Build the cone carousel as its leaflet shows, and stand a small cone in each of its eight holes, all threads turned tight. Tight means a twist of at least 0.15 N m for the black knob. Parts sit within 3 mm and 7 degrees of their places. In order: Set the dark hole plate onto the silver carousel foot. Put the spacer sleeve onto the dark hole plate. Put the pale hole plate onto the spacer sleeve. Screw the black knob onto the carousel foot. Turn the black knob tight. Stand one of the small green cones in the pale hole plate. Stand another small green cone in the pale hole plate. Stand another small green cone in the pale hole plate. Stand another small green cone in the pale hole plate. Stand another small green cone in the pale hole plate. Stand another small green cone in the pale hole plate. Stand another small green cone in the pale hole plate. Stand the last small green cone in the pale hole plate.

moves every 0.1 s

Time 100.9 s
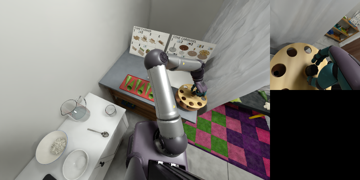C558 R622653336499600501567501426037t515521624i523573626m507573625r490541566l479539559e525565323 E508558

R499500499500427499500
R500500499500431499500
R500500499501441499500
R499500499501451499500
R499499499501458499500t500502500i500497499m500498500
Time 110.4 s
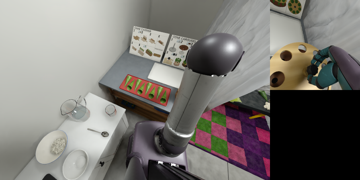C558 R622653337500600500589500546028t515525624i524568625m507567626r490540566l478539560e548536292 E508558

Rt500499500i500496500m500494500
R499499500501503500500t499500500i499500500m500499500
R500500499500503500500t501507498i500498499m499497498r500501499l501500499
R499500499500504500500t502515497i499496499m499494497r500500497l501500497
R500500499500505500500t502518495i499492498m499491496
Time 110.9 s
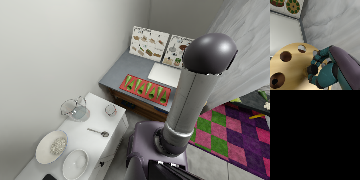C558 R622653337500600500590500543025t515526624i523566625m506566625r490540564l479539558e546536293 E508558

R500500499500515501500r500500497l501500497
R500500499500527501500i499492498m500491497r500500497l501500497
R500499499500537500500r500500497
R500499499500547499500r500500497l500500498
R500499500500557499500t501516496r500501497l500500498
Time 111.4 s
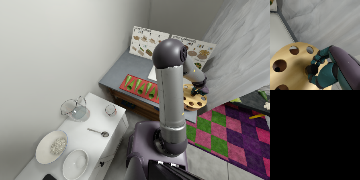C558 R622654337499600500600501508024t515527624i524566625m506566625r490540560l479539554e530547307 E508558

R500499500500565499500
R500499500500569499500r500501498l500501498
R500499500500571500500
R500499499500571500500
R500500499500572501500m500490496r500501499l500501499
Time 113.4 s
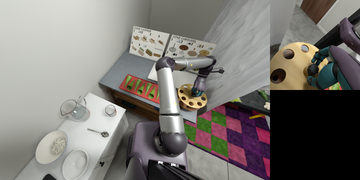C558 R622654336500600501487501401037t515520624i524573625m506573626r491540564l479539559e543585336 E508558

R499498499499428500500r500500502l500500501
R499498499499426499500
R500498499499426499500e448464469
R500499499499426499500
R500499499499426499500
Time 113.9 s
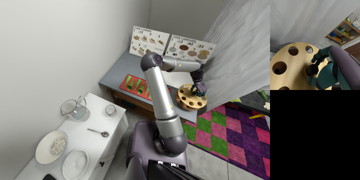C558 R622654337499600501578501438037t515520624i524573625m506573626r491540566l479539560e522571326 E508558

R500499498499425499500
R500500498500428499500
R499500498501439498500
R499499499501451498500
R499499500501460499500
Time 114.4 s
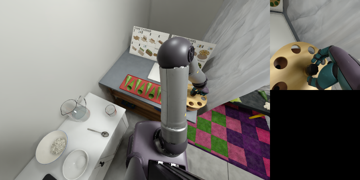C558 R622654337499600499598501521037t515520624i524573625m506572626r491540566l479539560e533545305 E508558

R500498500501465499500t500503500i500496500m500496500
R501497500501475499500t500505500i500495500m500494500
Ri500495500
R500498499501496500500t500504500i500495500m500494500
R499499499501501500500t500499500i500495500m500494500
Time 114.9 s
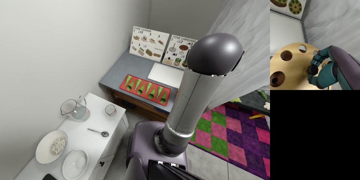C558 R622654337500600500589500546027t515524624i524567626m506566626r491540566l479539560e548536292 E508558

R500499499501503500500i500495500m500499499
R499499499500504500500t501506499i499498499m500497498
Rt501513497i499495498m500494497r500500498l500500497
R499500499500504500500t502519495i499492497m499490496r500500497l501500497
R500500499500513500500t501515497i499492498m499491497
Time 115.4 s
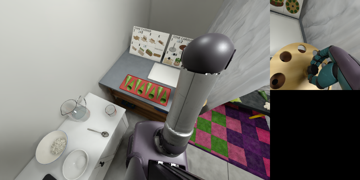C558 R622654337500600500591500542025t515526624i524565625m506566625r491540564l479539557e546537294 E508558

R500500498500526500500t501510498i499494498m499492497r500500497l501501498
R500499499500536500500r500500497l500500498
R500499499500546500500t501511497l500500498
R500499499500556500500t500513497i499493498r500500497l500500498
R499499499500565499500t500515496m500491497l500501498
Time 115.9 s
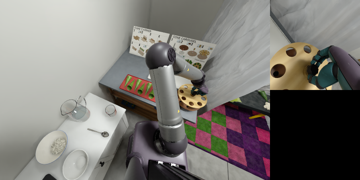C558 R622654336499600500599501484025t515525624i524565625m506565625r491540560l479540554e525553312 E508558

R499499500500569499500t500516496i499492498r499501497l500501498
R499499500500570499500l500501498
R499499499500571500500
R499500499500571501500m500490496r500501499l500501499
R500500499500572501500
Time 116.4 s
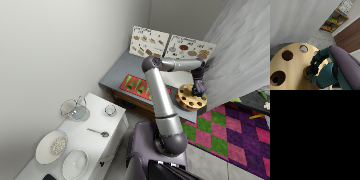C558 R622654336501600501540500408024t514526624i524565625m507566626r490541557l478541552e524580331 E508558

R500500499500571501500
R500500499500571501500t502515496r500502499l500500499
R499500499500560501500t501508498i499496499m499494498r500501500
R499499499501539502500t499500500i500501500m500500501r500499500l500500501
R499499499501519502500t500498500i500502500m500502500l500500501
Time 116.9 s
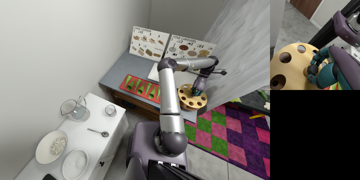C558 R621654336501600499460500408027t514525624i524567625m507567626r490541557l478542551e546587337 E508558

R500499499501507501500t500496500i500504500m500504500
R500500499t500496500i500504500m500505499
hold
Rt500499500i500503500m500503500r500500502l501498502
Rm500501500r500501505l500499503
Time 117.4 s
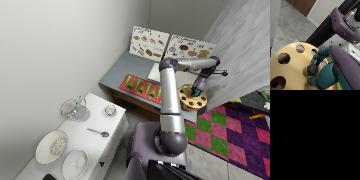C558 R622654336500600500457500410036t514521624i524572625m507573625r490541558l478540553e548587337 E508558

R500499499500496500500t501500500r500499505l501498506
R500499499500477500500i499501500r500500503
R500499499500454500500r500500502l501499504
R499499500500437500500r500500502
R499498500500429500500r500500502
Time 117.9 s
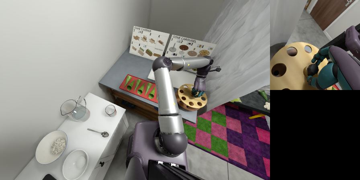C558 R622654336500600501494501400037t515521624i524573625m507573625r490540563l479539559e538584336 E508558

R499498499499426499500r500500502
R500499499499425499500r500500502
R500499499499425499500
R500499499499426499500
R500499498499426499500
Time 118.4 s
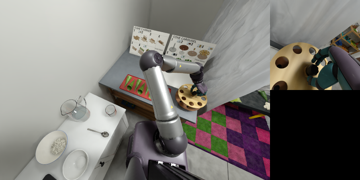C558 R622654337498600500589501454037t515521624i523573625m507573625r490540566l479539559e521567323 E508558

R499500498500428499500
R499500498500438498500
R499500499501450498500
R499499500501459499500
R500499500501464499500t500502500i500498500m500497500
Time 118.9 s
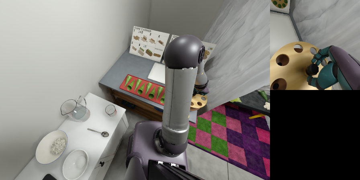C558 R622654337499600499595501530037t515521624i523573625m507573625r490540566l479539559e537542302 E508558

R501497500501474499500t500504500i500496500m500495500
Rt500504500i500496500m500495500
R500497500501495500500t500504500i500496500m500495500
R499499499501501500500t500500501i500496500m500495500
R500499499501503500500t500498500i500496500m500499500
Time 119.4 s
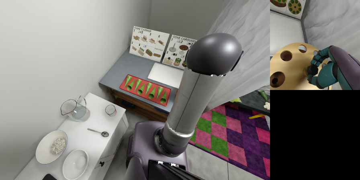C558 R622654337500600500589500546028t515524624i523567625m507567626r490540566l479539559e548536292 E508558

Ri500495500
R499500499500503500500t500505499i500499500m500497499
R500500499500504500500t501518496i499493498m499490497r500500498l500500499
R499501498500512501500t503530491i498488496m499485494r500500497l500500497
R500500498500524501500t504534487i498484494m499483492l501500497
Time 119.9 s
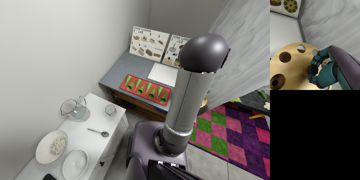C558 R622654337500600500592500540024t515526624i524565625m506565626r490540564l479539558e545537295 E508558

R500500499500535500500r500500497
R500499499500545500500i498483494m499482492r500500497l501501498
R500499500500555499500m499483493l500500498e437566559
R500499500500563499500t503532487r500500497l500500498
R500499500500568499500l500500498
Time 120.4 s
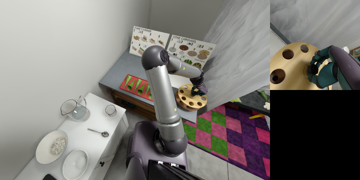C558 R622654337499600500595501468022t515527624i525564625m505565625r491540559l479539554e522558316 E508558

R500499500500570499500r500501497l500501498
R500499499500571500500
R500499499500572500500
R500499499500572501500i496484494m500482492r499501499l500501499
R500499499500571501500
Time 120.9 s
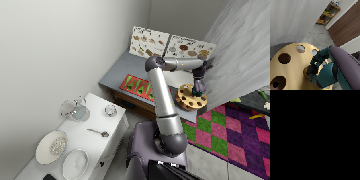C558 R622654336501600501524500403022t514528624i524565625m505565625r490541557l479541552e528581333 E508558

R500500499500571502500
R500499499500561502500i497483494r500501499l500501499
R499499499500541501500
R498499499500522501500t504518495i498491497m501489496
R498499499500510501500t503502500i500499500m500498500r500499501l500499501
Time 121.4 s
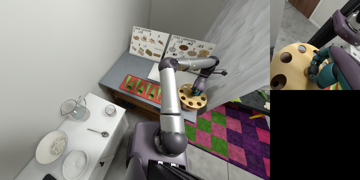C558 R622654336500600499460500409023t511527624i524564625m506566626r490542556l478542551e547586337 E508558

Rt503498500i500503500m499501500
R498500500501502500500t503497500i500505500m499503500
Rt503494500i499507500m500507499r500500502l501500501
Rt502494500i499507500l500500503
Rt501497500i500503500m501503499r500500504l500499503
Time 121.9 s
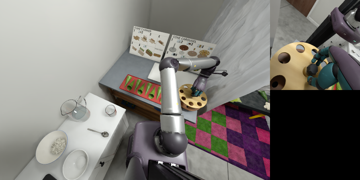C558 R622654337500600500457500410038t514520624i523574625m505573625r490541559l478541554e548586337 E508558

Rr500499504
R500498499t501495500i500504500m501505500l501498503e500503501
R498490499500499500500t501492500i500508500m500509500r500500502l501499503e496498499
R495481498501496499500r500500502l501499503e489492497
R485478497504489496500m500504500r500500502
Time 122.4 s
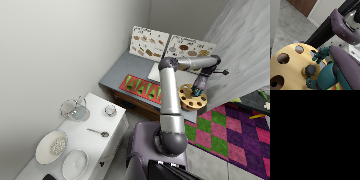C558 R621650336501600501459501409053t515513624i524581625m506581625r490540564l479539558e547585336 E508558

R474483497507482493500r500500502l500500502
R460493497509475490500r500500502
R451501497510470489500
R445509497510468488500e408483463
R442513497510466488500e410489455
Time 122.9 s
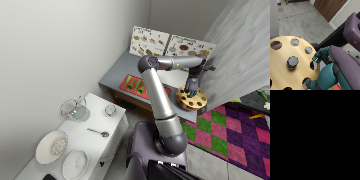C558 R604649337512598517497517402054t515512624i524581625m506582625r490540566l478539560e519576328 E508558

R440517498509466488500
R438519500507465488500
R435522502505465487500
R432525504503465487500
R429526507501466486500
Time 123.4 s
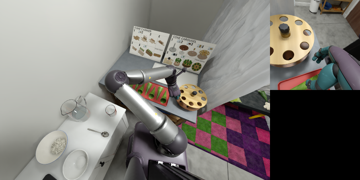C558 R578658338516593532547521414054t515512624i524581625m506582625r490540566l478539560e485576304 E508558

R427527510499467485500
R425525512498467483500
R426523513498467483500
R433521512499469485500
R444519509500471488500e477534439
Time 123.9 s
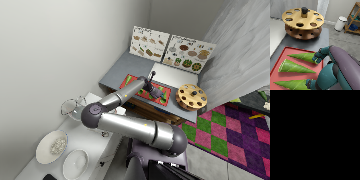C558 R551667344521590538581506442054t515512624i524581625m506582625r490540566l478539560e465590274 E508558

R464514505501480492500
R481508503
R494503501
hold
R501500499500499501500
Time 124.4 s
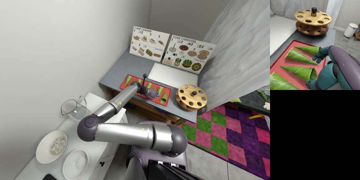C558 R542671346521588542590500457054t515512624i524581625m506582625r490540566l478539560e461596263 E508558

hold
hold
R501499500500500500500
R501502500
R502507502
R503513503500499500500
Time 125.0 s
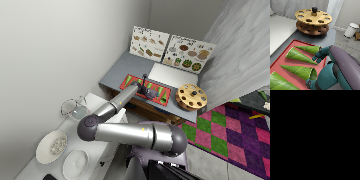C558 R542672346520588542590500457054t515512624i524581625m506582625r490540566l478539560e461596264 E508558

R503518505
R503522505
R503524504
R503522504t500511500i500489500m500490500
R502517502t500504500i500498500m500499500
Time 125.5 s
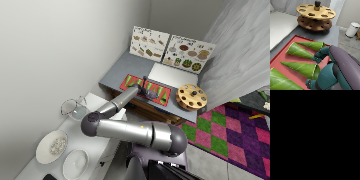C558 R543680348520588542591500458050t515514624i524579625m506579625r490540566l478539560e461601268 E508558

R502511502t500503500i500498500m500498500
Ri500499500m500498500
Rt500505500i500495500m500495500r500500499l500501499
Rt500509499i499494499m500494499r500500497l501500497
Rt500511498i499495499m500494498l501501497
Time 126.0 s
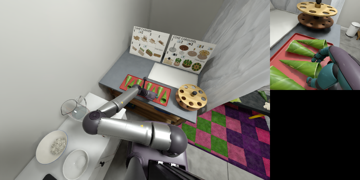C558 R543683349520588542591500458042t516518624i524574625m506576625r490540565l479539558e461603270 E508558

Rt500511498i499494499m500493498r500500497
Rm500494499r500500497l501500498
Rl500500498
Rr500500497l500500498
Rt501510499i500495500m500494499l500500498
Rt501510499r500501497l500501498
Rt500508499m500495499l500501498
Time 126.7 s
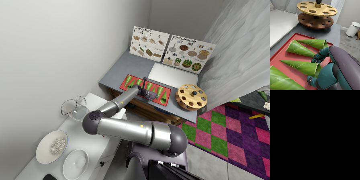C558 R543683349520588542591500458037t515521624i524572625m506574625r490540559l479540553e461603270 E508558

Rt500506499i500497499m500496499l500501498
Rr499501499
Rl500501499
Rr500501499
Rt500507499i500496500m500496499r500501499
hold
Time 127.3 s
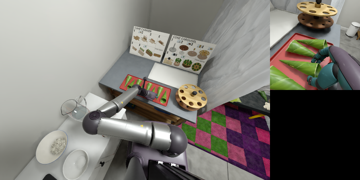C558 R543683349520588542591500458036t515521624i524571625m506573625r490542556l478542551e461603270 E508558

hold
R504485499498499499500
R508469498496497498500
R518453496490492497500
R529446495485488495500
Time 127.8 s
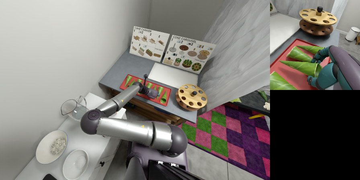C558 R545675348520590539592497461035t515521624i524570626m507573625r490542556l478542551e462597269 E508558

R543445495480485493500
R553447496477483492500t501509499m499496499
R560451498475482491500t502510498i499496499m499495499
R563454500475481491500t502511498i499495499
R565457502475481492500
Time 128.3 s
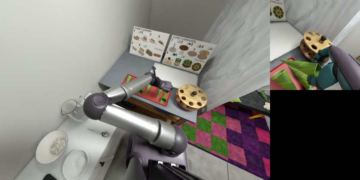C558 R566655346522596514597479488034t516522624i524571625m506572625r490542556l478542551e470580279 E508558

R566458502474481492500t500510498
R567459503474481493500
R567460502474481493500
R567462501474482493500
R568464498474482493500
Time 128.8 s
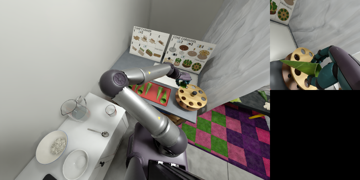C558 R595636346532593483592473527034t516522624i524570625m506572625r490542556l478542551e486565294 E508558

R568466495473482494500
R568469491473481494500
R568474484473481494500
R567480478473481494500
R564489472473482494500
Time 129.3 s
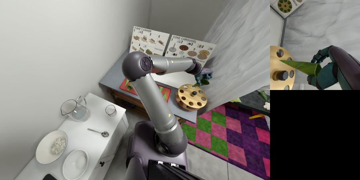C558 R623625340547578459579484559034t516522624i524570625m506572625r490542556l478542551e505554302 E508558

R559498468473482495500
R548509467476484495500
R536517470480486496500
R521516479
R510510489494495499500
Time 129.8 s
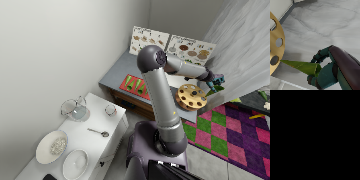C558 R640628329559562449565499576034t516522624i524570625m506572625r490542556l478542551e517553309 E508558

Rt500505499i500497499m501497499
hold
R501500498
Rt500506499
R501506498
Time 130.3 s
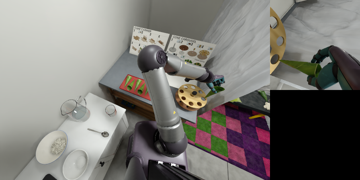C558 R640629328560562449565500576035t516522624i524570625m507572625r490542556l478542551e518554310 E508558

R501517497502500502500
R500528496503500502500
R501533496503500502500
R500535497
R501536498501500501500
